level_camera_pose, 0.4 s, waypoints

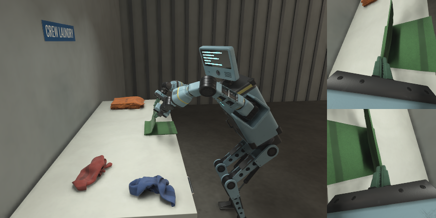R -81 526 1824, -48 70 -53, -81 -59 -5, 3. L -66 531 1553, -47 63 62, 81 58 4, 3. Base. Camera 1489, -1 29 96, 100 2 0
R480631706452570447419441495003 L484633638453563562581558504003 B500500500

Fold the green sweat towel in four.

R489640707447566446424435495000 L493641639448559562577564503000
